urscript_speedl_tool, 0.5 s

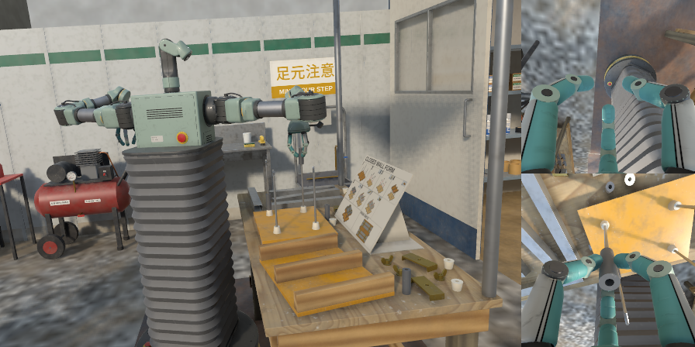R 152 280 1667, 3 100 -5, -63 -2 -78, 16, tips 0 -16 146, 15 8 146, -14 8 146. L -696 223 2031, 0 100 0, 73 0 69, 41, tips 0 28 146, 25 -14 147, -25 -14 147. Base. Camera 537, -1 21 98, 100 7 0

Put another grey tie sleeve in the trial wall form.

speedl(in_tool([0.000, -0.012, 0.112, -0.84, -0.04, -0.02]), a=5) # right
rq_move(254) # right
set_thumb([0.000, 0.002, -0.001]) # right
set_index([0.003, -0.001, 0.004]) # right
set_middle([0.000, -0.002, 0.000]) # right
speedl(in_tool([0.001, 0.001, 0.000, 0.00, 0.00, 0.00]), a=5) # left
rq_move(182) # left
set_thumb([0.000, 0.000, 0.000]) # left
set_index([0.000, 0.000, 0.000]) # left
set_middle([0.000, 0.000, 0.000]) # left
set_base([0.000, 0.000, 0.000])
